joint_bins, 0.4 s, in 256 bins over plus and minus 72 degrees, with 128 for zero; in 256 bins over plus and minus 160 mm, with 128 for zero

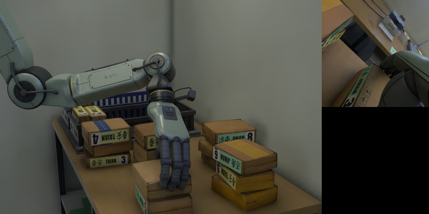R joints 33 18 87 -38 -97 55, 450 -386 85, -20 3 -98, -16 -99 0, 115, tips 20 -15 146, 27 131 145, 5 128 149, -16 128 144. Torso joints 678. Base. Camera -23 -1221 521, 46 84 -27, 88 -48 -1

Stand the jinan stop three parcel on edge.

128 129 132 128 124 125 244 127 128 127 128 127 128 128 128 128 128 128 128 128 128 128 128
